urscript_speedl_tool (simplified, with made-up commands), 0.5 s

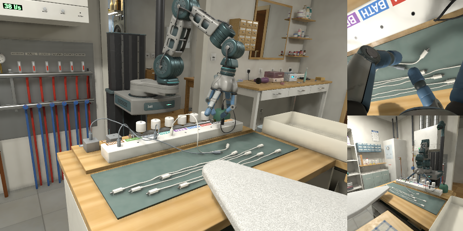R 198 251 933, -13 99 -1, 84 10 -54, 21, tips 0 -20 158, 124 0 138, 0 20 157, -124 0 138. Base. Camera 1180, 1 28 96, 100 -4 0

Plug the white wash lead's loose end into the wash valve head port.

speedl(in_tool([-0.002, 0.088, 0.168, -0.17, 0.10, -0.34]), a=5)
rq_move(222)
set_thumb([0.000, 0.000, 0.000])
set_index([0.000, 0.000, 0.000])
set_middle([0.000, 0.000, 0.000])
set_ring([0.000, 0.000, 0.000])
set_base([0.000, 0.000, 0.000])
